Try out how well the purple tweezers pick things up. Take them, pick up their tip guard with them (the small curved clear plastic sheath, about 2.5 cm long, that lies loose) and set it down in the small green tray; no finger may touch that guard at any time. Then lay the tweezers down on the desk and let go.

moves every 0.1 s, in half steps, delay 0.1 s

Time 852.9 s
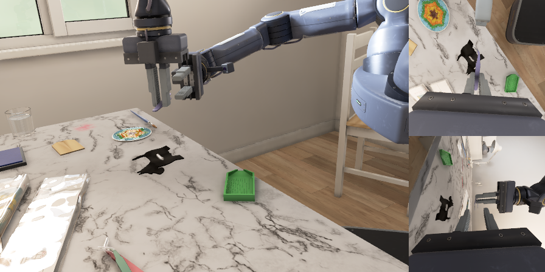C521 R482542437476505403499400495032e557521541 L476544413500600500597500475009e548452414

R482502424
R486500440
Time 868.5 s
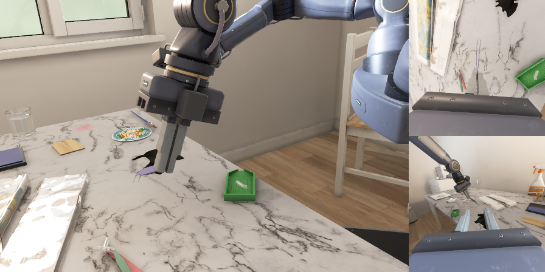C521 R488534459475505403403500525032e563502556 L480556363467593483582537543002e551449400

L492534484
L495536473
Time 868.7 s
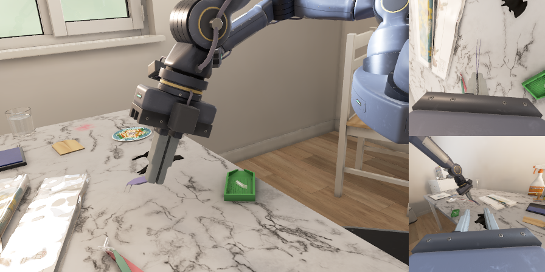C521 R488534459475505403403500525032e563502556 L477560363465592481581540542002e548452401

L494538472501500502509
L493538479
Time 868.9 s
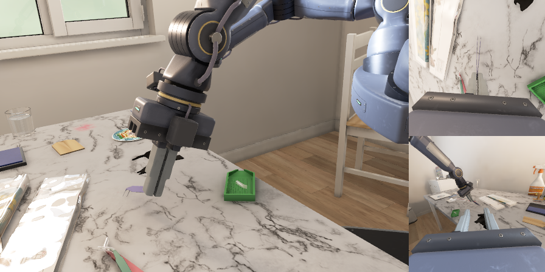C521 R488534459475505403403500525032e563502556 L476564361464592481581540542002e546455398

L494532485498500501509
L494526489
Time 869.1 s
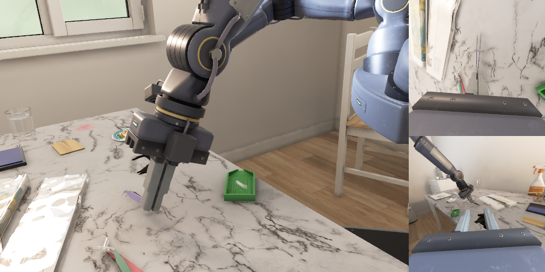C521 R488534459475505403403500525032e563502556 L475569358464591482581541543002e544458395

L497514495
hold
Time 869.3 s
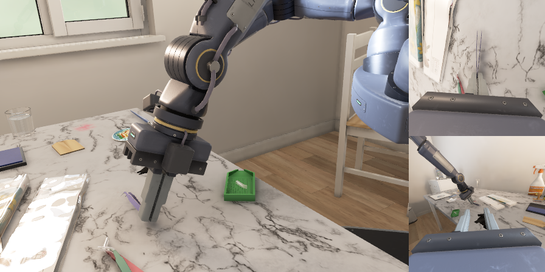C521 R488534459475505403403500525032e564502556 L474572357464591481581541542002e543461394

hold
hold
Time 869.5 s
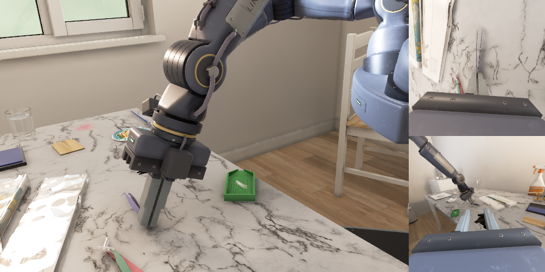C521 R488534459476505403403500524032e563502556 L474573356464591481581541542002e542462394

hold
hold
L503498501500500500514
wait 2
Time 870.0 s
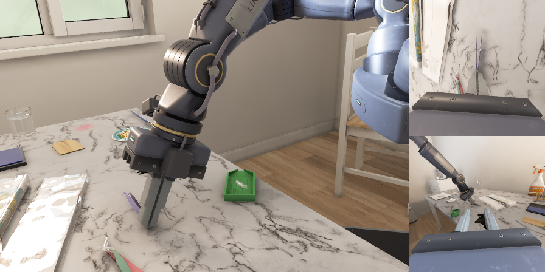C521 R488534459476505403403500524032e563502556 L474572357464591481581541542002e542462394

hold
L503494501
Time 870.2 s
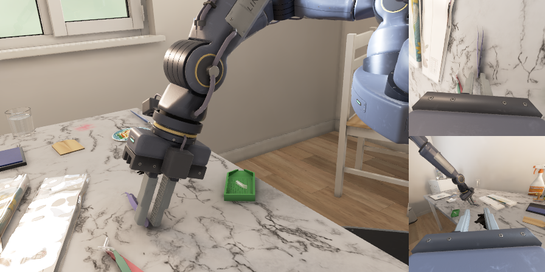C521 R488534459476505403403500524032e563502556 L474573357464591481581541542016e542462394

L504480503
L506462503502500499500
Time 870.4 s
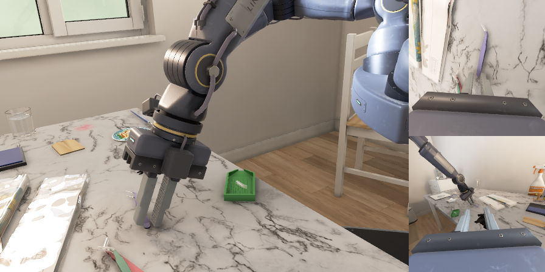C521 R488534459476505403403500524032e563502556 L474572357464591481581541542016e542461394

L513440507509500486500
L518424508514500472540
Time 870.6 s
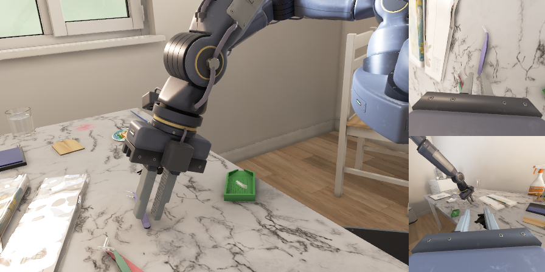C521 R488534459476505403403500524032e563502556 L475569357464591481581540542016e544459395

L524418512516502466540
L532416513518500466540
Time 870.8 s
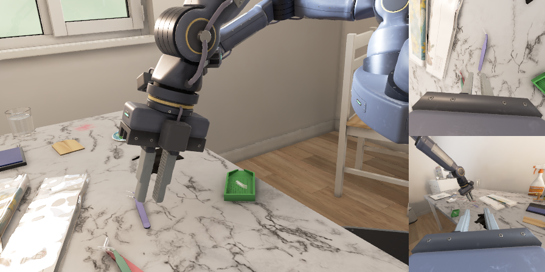C521 R488534459476505403403500524032e563502556 L476561358473595486584530544016e546456396

L537418514518500466540
L535426515517500468530
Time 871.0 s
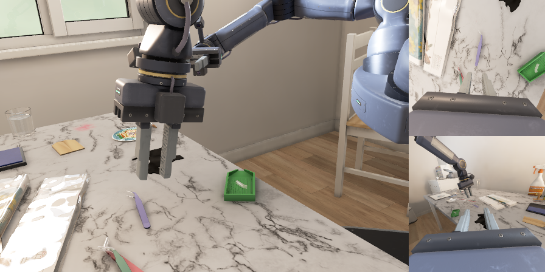C521 R488534459476505403403500524032e563502556 L479553359485599492587517546030e548454396

L524452510511500478500
hold
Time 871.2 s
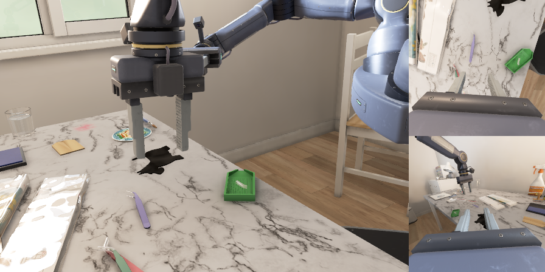C521 R488534459476505403403500524032e563502556 L483545360496600498589504546056e548454395

hold
hold
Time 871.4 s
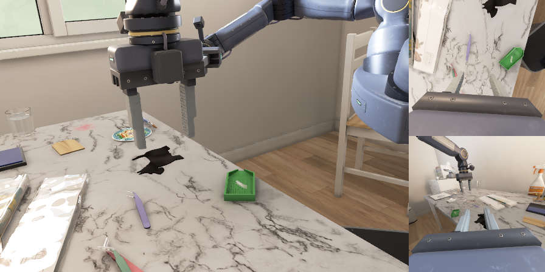C521 R488534459476505403403500524032e563502556 L484543361500600500589500546060e548454395

hold
hold
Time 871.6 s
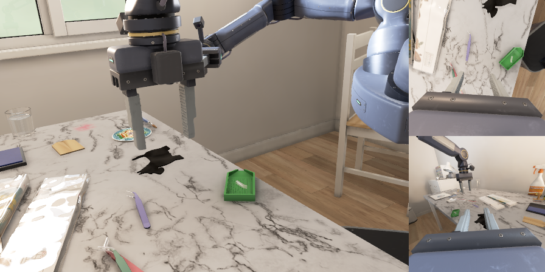C521 R488534459476505403403500524032e563502556 L484543361500600500589500546060e548454395

hold
hold
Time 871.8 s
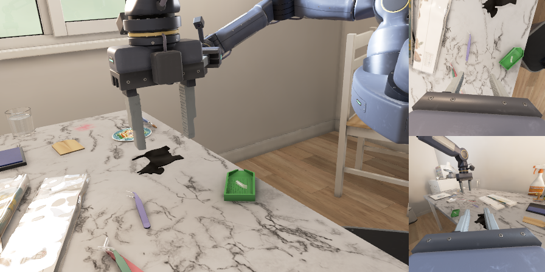C521 R488534459476505403403500524032e563502556 L484543361500600500589500546060e548454395

hold
hold
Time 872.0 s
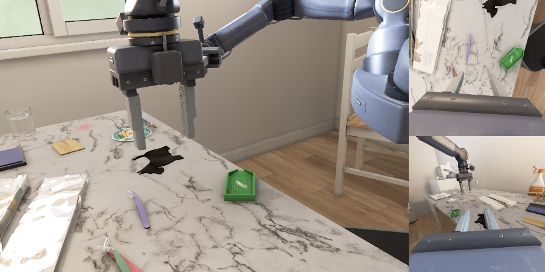C521 R488534459476505403403500524032e563502556 L484543361500600500589500546060e548454395

hold
